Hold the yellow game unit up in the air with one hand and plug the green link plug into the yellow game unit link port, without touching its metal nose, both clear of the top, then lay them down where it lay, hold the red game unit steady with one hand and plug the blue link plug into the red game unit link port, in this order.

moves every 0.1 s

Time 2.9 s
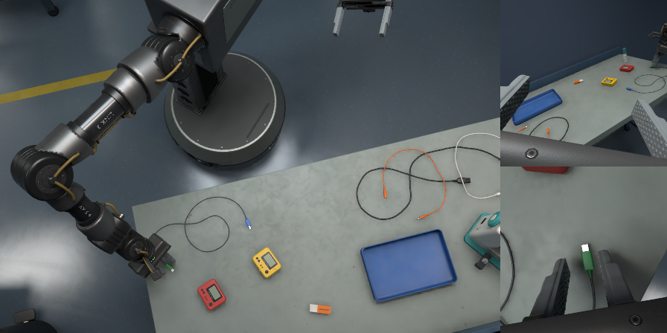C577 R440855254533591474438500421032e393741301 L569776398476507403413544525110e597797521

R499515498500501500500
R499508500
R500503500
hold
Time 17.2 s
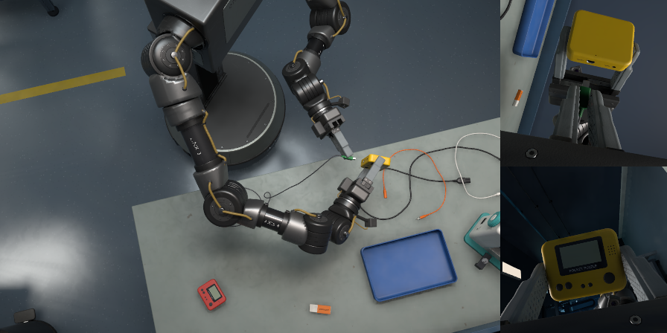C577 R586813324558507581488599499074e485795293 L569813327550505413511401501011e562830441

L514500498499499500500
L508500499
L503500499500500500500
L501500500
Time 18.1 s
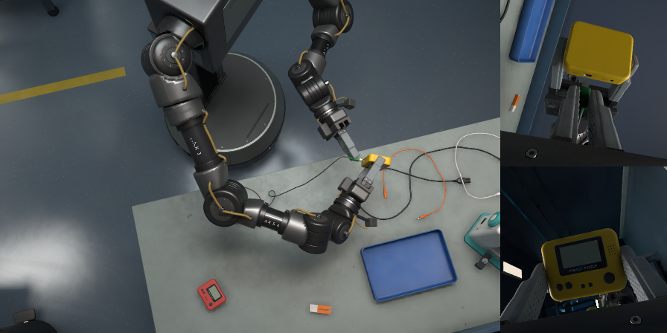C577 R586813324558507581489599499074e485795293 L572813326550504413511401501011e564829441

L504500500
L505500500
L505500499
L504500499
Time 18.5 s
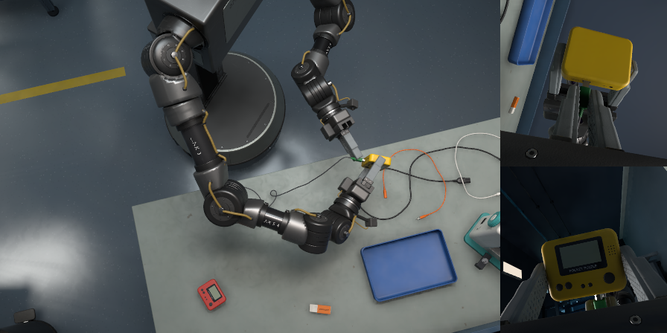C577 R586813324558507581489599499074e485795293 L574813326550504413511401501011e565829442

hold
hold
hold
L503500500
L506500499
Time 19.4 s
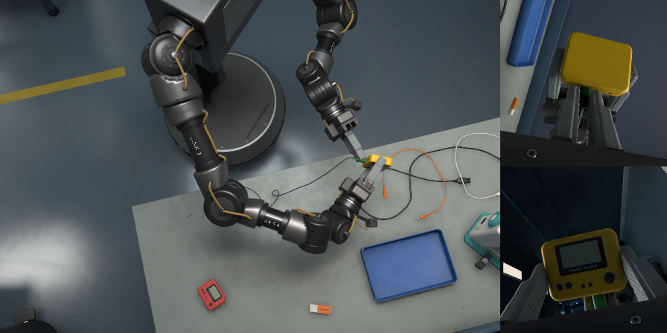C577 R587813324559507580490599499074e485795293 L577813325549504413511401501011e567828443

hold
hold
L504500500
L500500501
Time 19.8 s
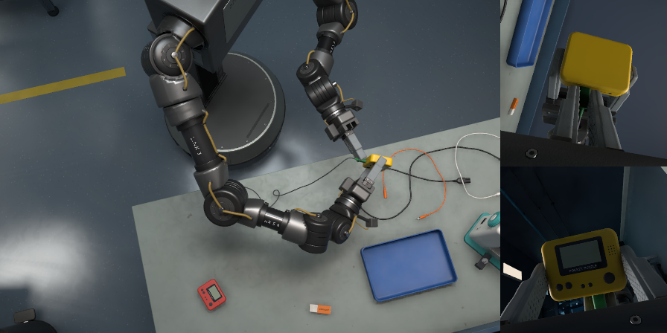C577 R587813324559507581490599499074e485796293 L577813325549504413511401501011e567828443

L497500501
L495499501
L495499501
hold
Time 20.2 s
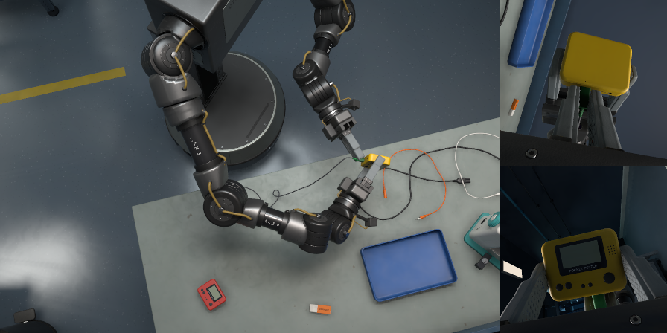C577 R586813324557507582489599500074e485795293 L576813326550505414511401501011e565829442

hold
L498500501500501500521
hold
hold
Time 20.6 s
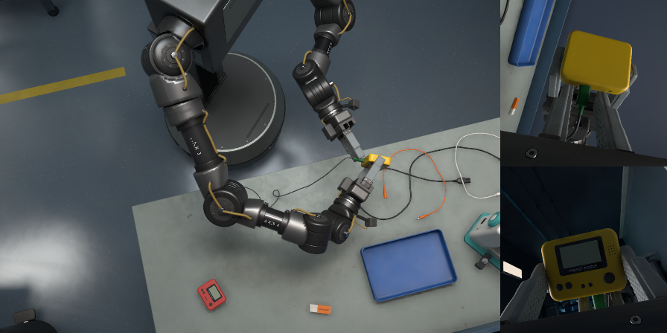C577 R586813324558507581489599499074e485795293 L575813326550505413511401501030e565829442

hold
L499499501
L495499505
R499500500 L491499512
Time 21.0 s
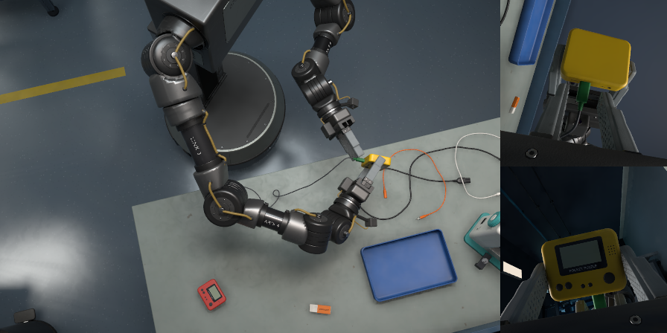C577 R586813324558507581489599499074e485795293 L574813327550505413511401501032e565829443

R496501498499500500500 L486498524
R491503496496498499500 L483496535e497510517
R482507491491496497500 L486493544
R473511485487494496500 L492491549
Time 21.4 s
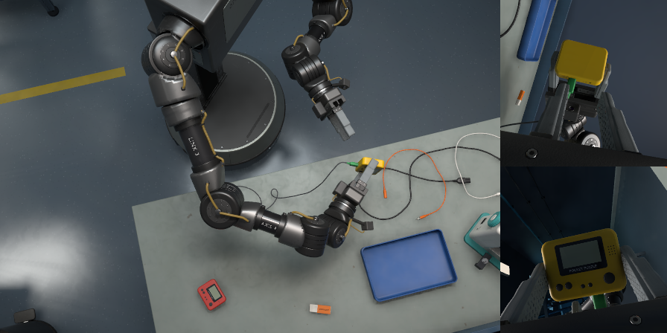C577 R581815321555513583492599490074e483793291 L568811343549505413511401501032e564833450

R467514482485493496500 L497492546
R464514480484492496500 L499492539
R464515479483491495500 L500494525
R463516478483491495500 L501497513
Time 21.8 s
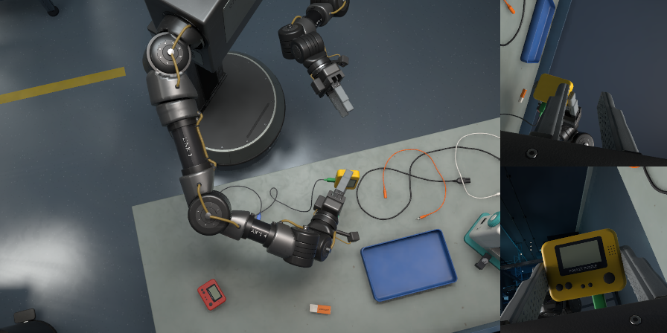C577 R565822312547530583502594466074e477783285 L568808357549505413512401501032e564838461

R463516478483492495500 L501499504
R464516479483492496500
R463516478482491495500
R463516478482491495500
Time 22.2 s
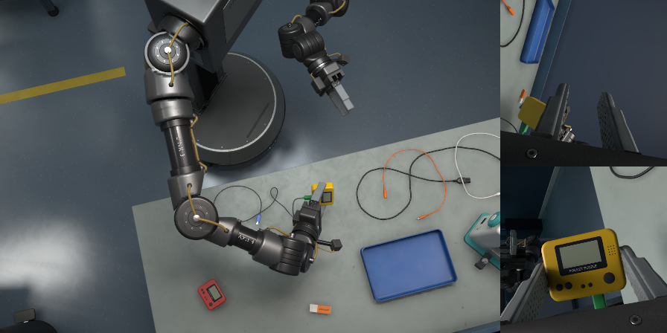C577 R549829303540547579513582444074e469774282 L568808358550505413511401501032e563838462

R464515478483492496500
R465515478483492496500
R465515478483492495500
R464515478483492495500
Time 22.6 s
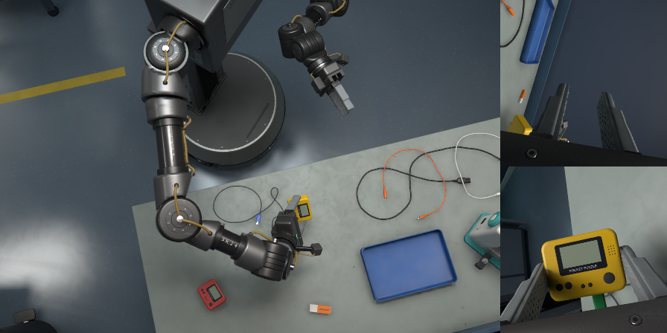C577 R534835294535564569526564428074e460767279 L568808358550505413511401501032e563838462

R464515477483492496500
R464515476483491496500
R466514477483491495500
R466514477483492495500
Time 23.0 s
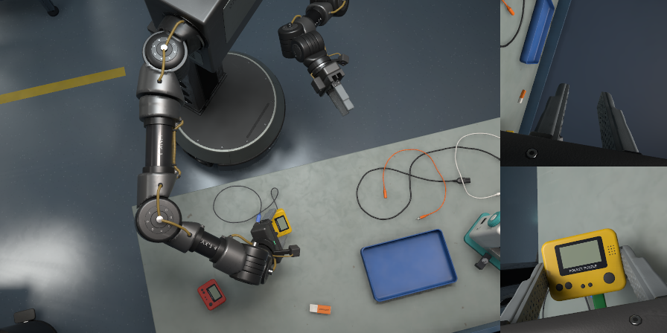C577 R519842284532577555540542418074e449764279 L568808358550505413511401501032e563838462

R464515476483492495500
R464514476483492495500
R465514476483492495500
R467514476483493495500
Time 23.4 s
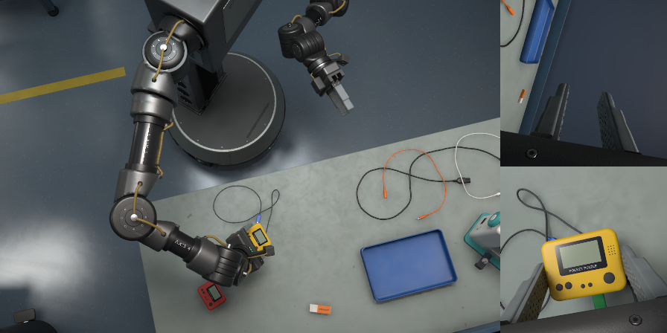C577 R504848274532587538552517416074e435762280 L568808358550505413511401501032e563838462

R473513477485493496500
R482511478487494497500
R501510480491496498500
R519509481495498499500
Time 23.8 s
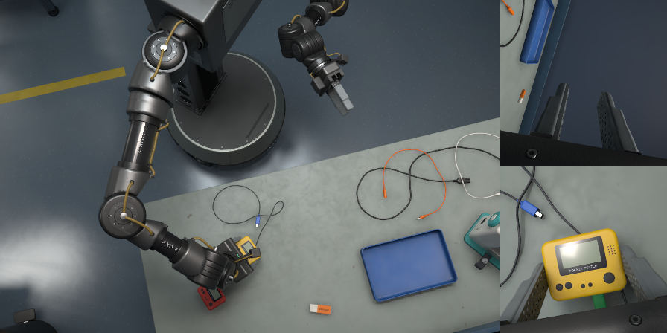C577 R499853265534591526559502419074e429763281 L568808358550505413511401501032e563838461

R531508483
R533508484
R526508488 Le502498499
R518507492
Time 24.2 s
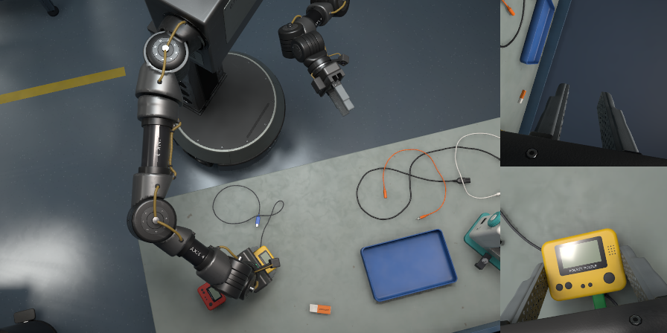C577 R511857258533591526559501419074e445766279 L568808357550505413511401501032e564838461

R509506496
R503505499500500499530
hold
hold
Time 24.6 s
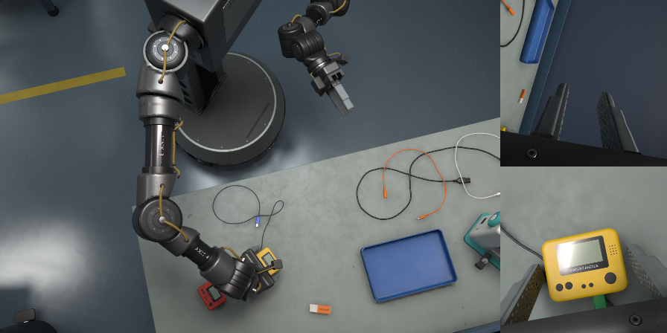C577 R513859258534591526559501419097e448767279 L568808358550505413511401501032e564838461

hold
hold
hold
hold
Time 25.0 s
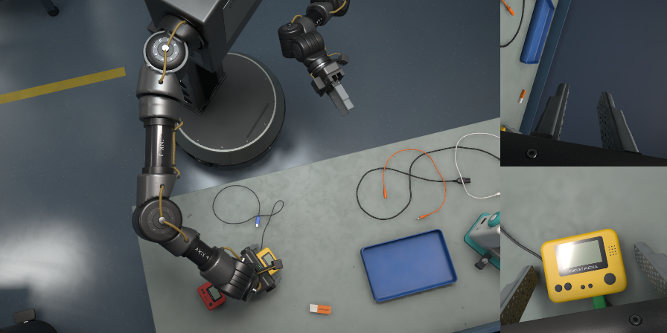C577 R513858258534591525559501419104e448767279 L568808358550505413511401501032e564838461

hold
R499494499
R497487499499500501460
R495479500498499501460
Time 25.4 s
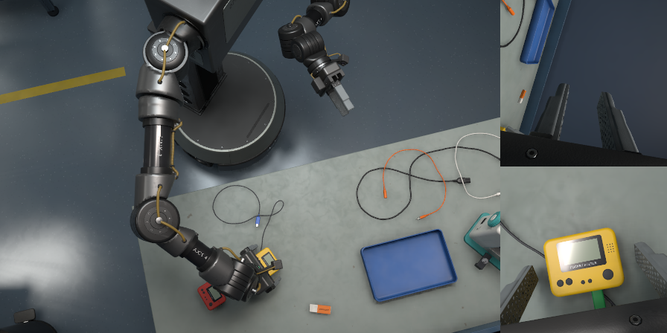C577 R512855257533591525559500419104e447766279 L568808358550505413511401501032e564838461

R494476503498497502460
R494481509495493503460
R496489515492490505469
R497495519491488506500
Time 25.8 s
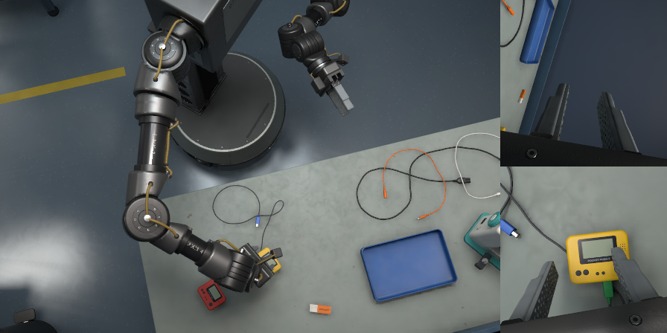C577 R510848261526595520568497426056e443761279 L568808358550505413511401501032e564838461

R498497521491487506500
R497499522490487507500
R497499521490487507500
R497498521490487507500
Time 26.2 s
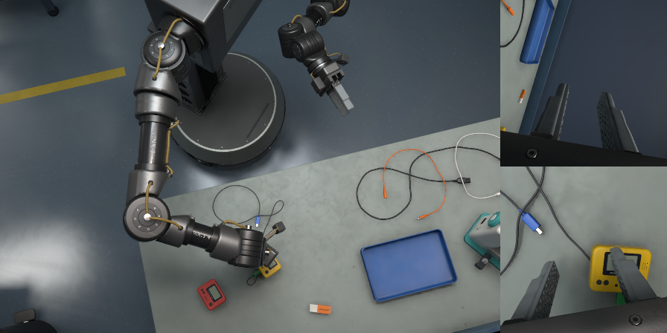C577 R509848271514599509581494442056e444759279 L568808358550505413511401501032e564838461

R497498521490487507500
R497499521490487506500
R498501520490487506500
R498503519490487506500
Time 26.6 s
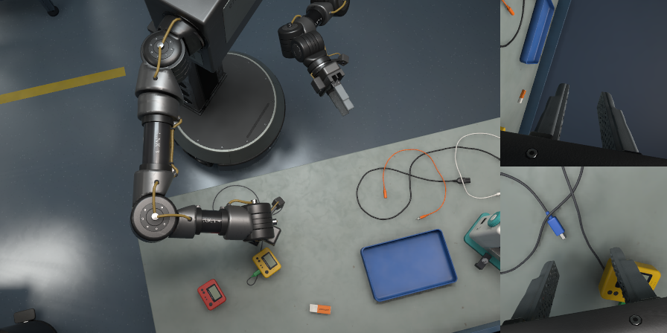C577 R508847279504600496591495459056e448758279 L568808358550505413511401501032e564838461

R498506518490487507500e523493501
R498507517491487507500e527490501
R499506516491488506500e527494502
R499505513493492504500e521498502
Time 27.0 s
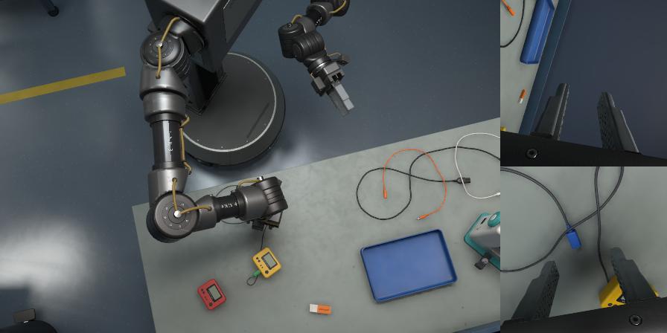C577 R507850286497598482597499477056e458755279 L568808358550505413511401501032e564837461

R499504508496495503500e516497502
R499502504498497502500
hold
hold
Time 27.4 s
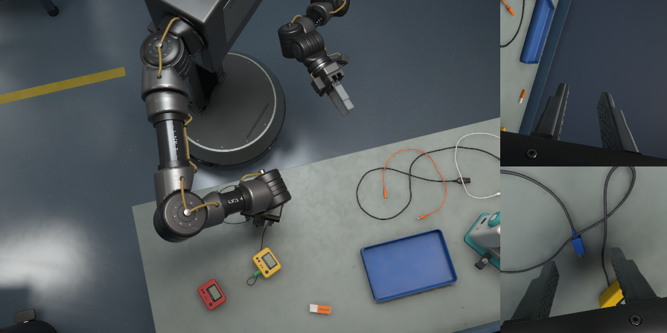C577 R507851288495598479598500480056e463754279 L568808358550505413511401501032e564838461

hold
R498504496500499500468
R496509492500498500500
R495513491501498499500
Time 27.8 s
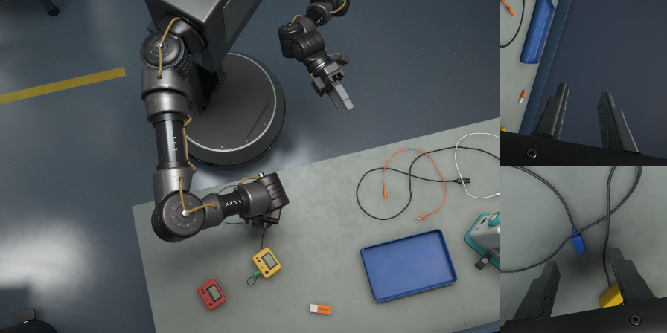C577 R506854286496598479598500482047e462755279 L568808358550505413511401501032e564838461

R496514492501498499500
R498513496
R500510499
R501506502
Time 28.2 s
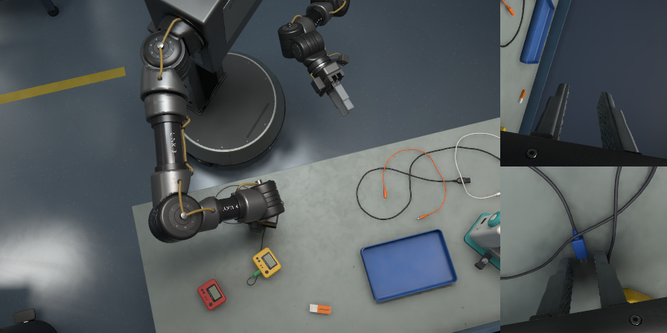C577 R505859284497598480599500484024e460759279 L568808358550505413511401501032e564838461

R501503503
R501501507
R501500510
R501500510
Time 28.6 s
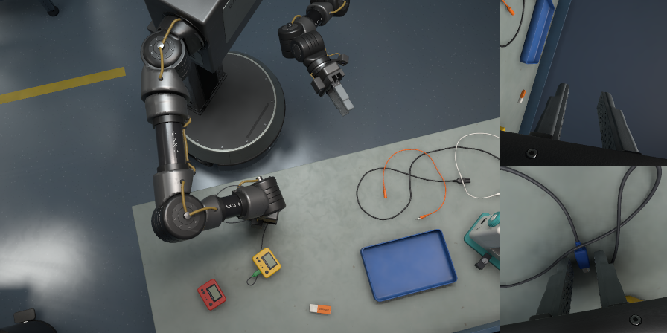C577 R506859287497598480599500484024e461759279 L568808358550505413511401501032e564838461

R501500508
R501500505
hold
hold
R500500500500500500476
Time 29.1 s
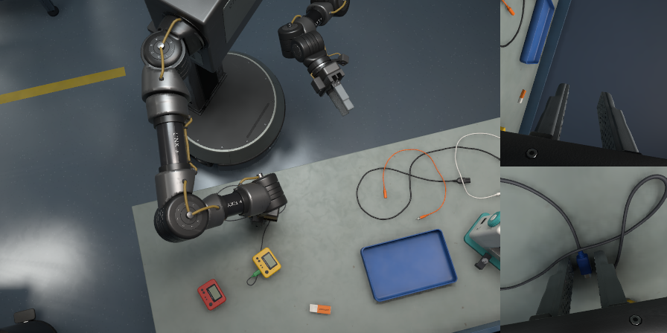C577 R506859289497598480599500484024e463759279 L568808358550505413511401501032e564838461

hold
hold
hold
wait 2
R500498499
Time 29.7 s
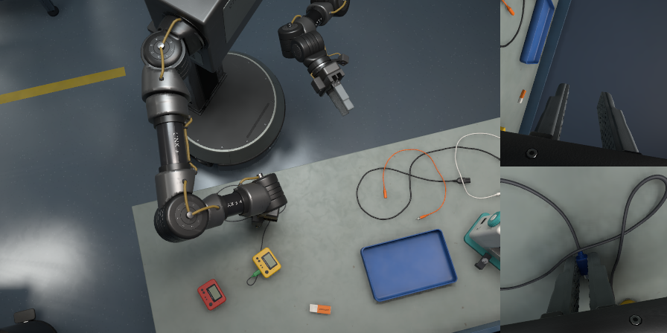C577 R506859289497598480599500484011e463759279 L568808358550505413511401501032e564838461

R500495495
R499492488
R500488481
R504484478
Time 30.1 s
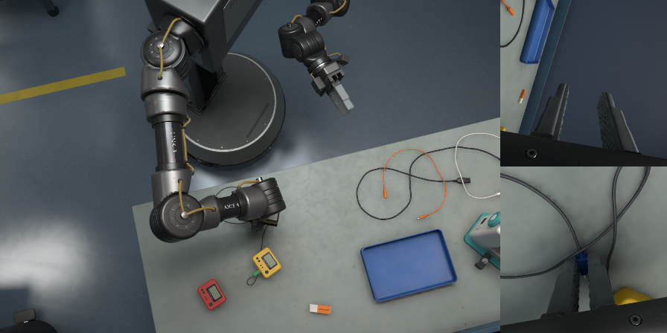C577 R506856284497598480599500484011e460758279 L568808358550505413511401501032e564838461

R510481479500499500500
R519478487
R528477497499498500500
R535481509499497500500e533485506
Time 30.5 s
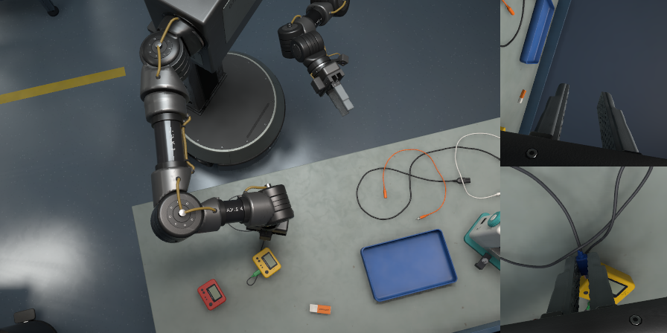C577 R513847278498598480599499485011e463753279 L568808358550505413511401501032e564838461

R539489520e544483510
R540496527500498500500e548488513
R541500532500497500500e547494515
R541503534500497500500
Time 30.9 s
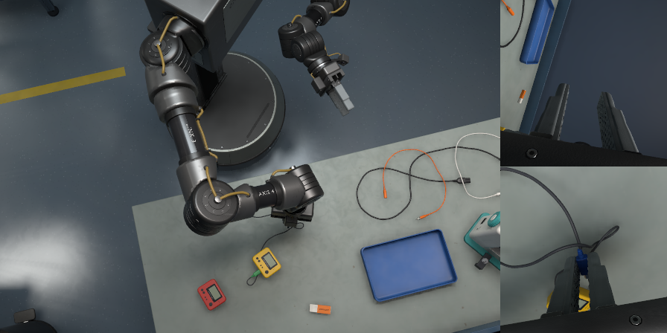C577 R530845288498598479599500489011e482748284 L568808358550505413511401501032e564838461

R541503534500498500500
R542502534500498500500
R541503534500497500500
R537507531500497499500
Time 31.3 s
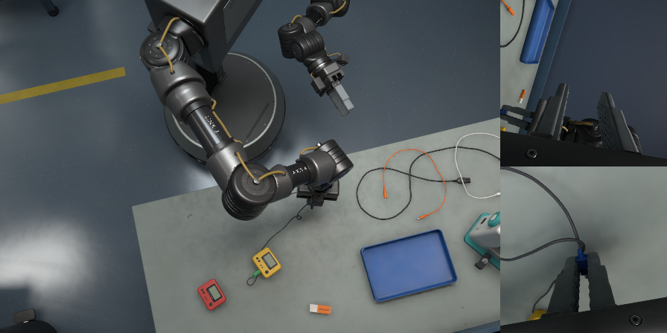C577 R548846302498598479600500493011e502750294 L568808358550505413511401501032e564838461

R533512527500497499500
R528518522
R524522518500498500500
R518522514500498500500
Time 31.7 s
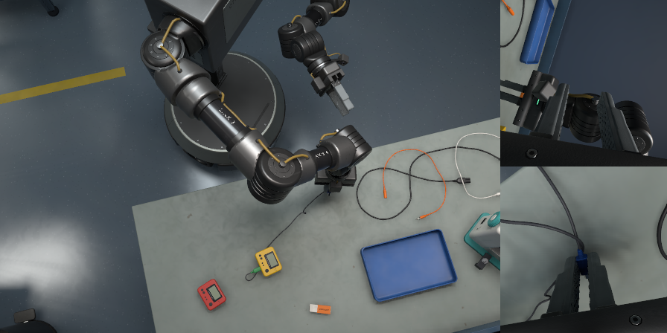C577 R561853312499598479600500496011e515755303 L568808358550505413511401501032e564838461

R512519510500498499500
R506512505
R502507501500500500521
R501502500500500500500
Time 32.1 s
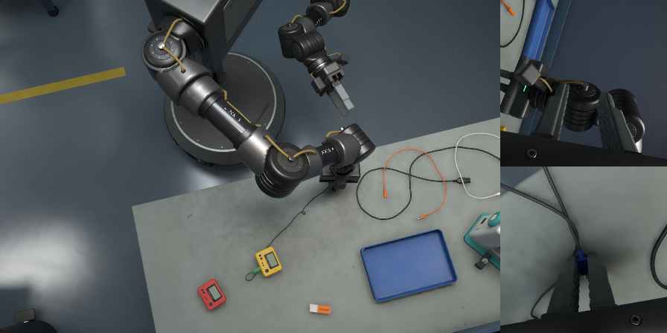C577 R564859315500598479600500498015e518760306 L568808358550505413511401501032e564838461

hold
R499501500
hold
hold
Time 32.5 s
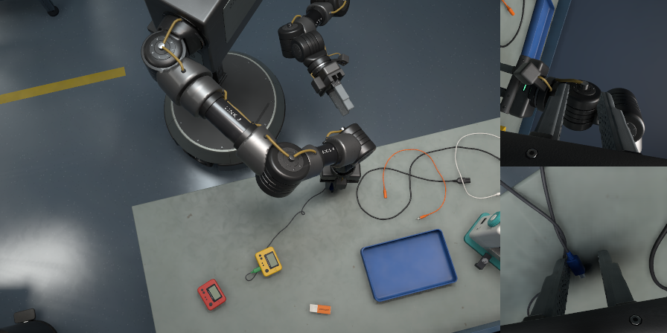C577 R565859315500598479600500498032e518760306 L568808358550505413511401501032e564838461

hold
hold
hold
R499494501 L499502498501501498524
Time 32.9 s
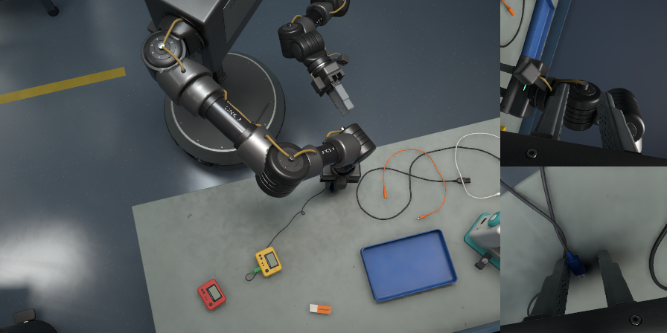C577 R565859315500598479600500498032e518760306 L568808358550505413511401501032e564838461

R498486501500500500540 L499504495503503495500
R495477498500501500540 L498507490506506492500
R489473493500504501540 L498511487509508490500
R478478482499508501540e484478486 L498513485511509488500
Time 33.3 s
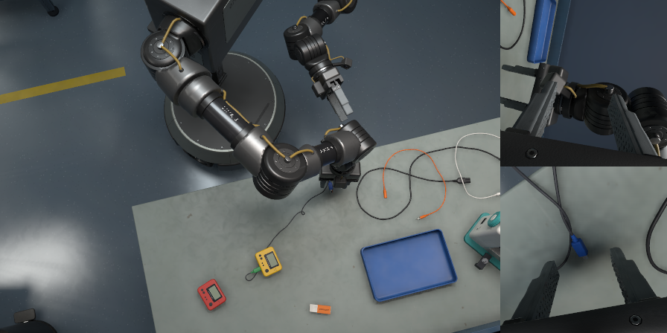C577 R562851314499598479600500495063e516754304 L567811354544507410500400493056e571834462

R468488472499510501540e477477482 L497514484511509487500
R461494464499512501526 L497514484511510487500
R459497462499513501500 L496514484511510488500e528475498
R459496460498514501500 L497513484511510487500
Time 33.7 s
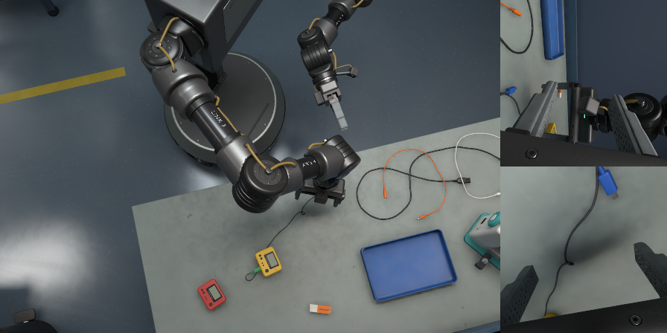C577 R547847300494597478598501478104e504748295 L566817347533514407479405479056e582825462

R459497461498514501500 L497514485511510487500
R459497462498514501500 L498515486512510487500
R458497462498513501500 L498514486512510488500
R458497461498513502500 L498514486511510488500
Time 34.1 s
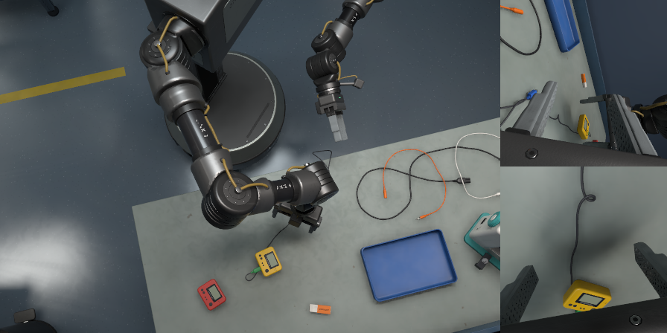C577 R529846284489597477591501459104e487747286 L565823340524523406458415468056e589815459

R459497461498514502500 L497514485511510487500
R459497461498514501500 L497515485511510487500
R459497462498513501500 L498514486511510488500
R458497461498514501500 L498514486512510487500
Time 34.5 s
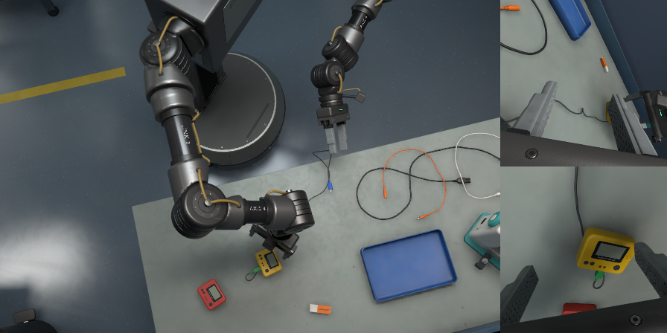C577 R511844267482596478581501442104e472747281 L564830334516534407438430464056e593807453

R458497462498514501500e469499494 L498514486512510487500
R458497462498513501500e472497496 L498514486511510487500
R459497462498513501500e476500497 L499514486511509488500
R460500463498514501500e477508497 L498514486511509488500
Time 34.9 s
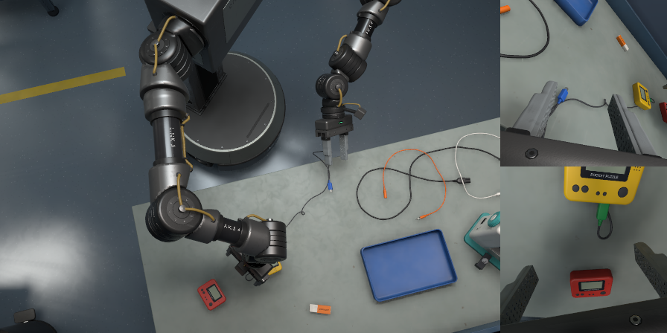C577 R493843251476595480568501426104e459747279 L563836328511546412421450464056e593799444

R462503464498513501500 L498514486511510487500
R466508469498511501500 L499514487511510487500
R473510476498509501500 L500514487511509487500
R485507486499506501500 L500514487511509488500
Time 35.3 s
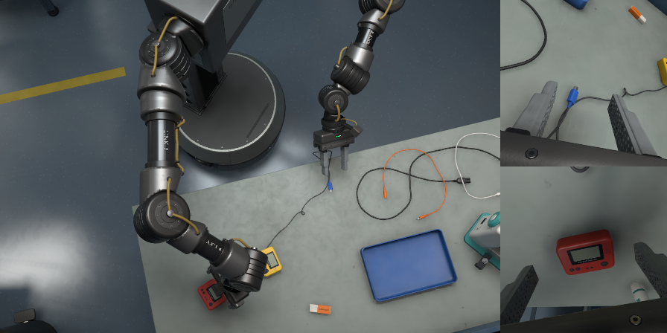C577 R478846238472594482554500416104e453752279 L563842322509558419409472470056e591792434

R494503494 L499514487511509487500
R499500498 L499513488511509487500
L499512488510509488500
L500509491508506491500
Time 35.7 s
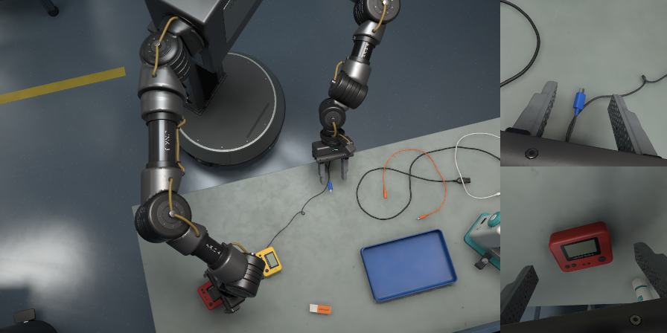C577 R476847236471594482552500415104e454752279 L562848316510568427402494481056e584786422

L500505495505504495500
L501502498502502498500
hold
hold
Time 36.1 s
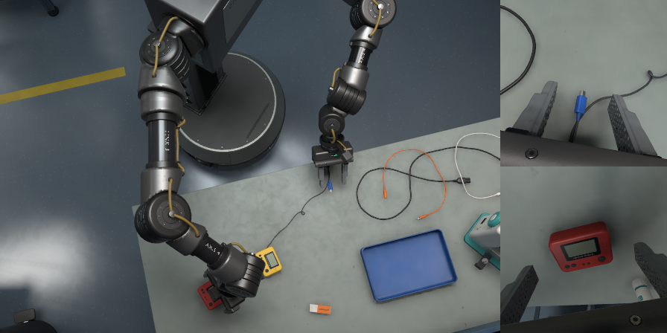C577 R476847236471594482552500415104e454752279 L562849315511570430401500484056e582784419

hold
R495505499 L499506499501504499472
R491510497500499500500 L499512498501508499500
R490515495 L499515498500507500500
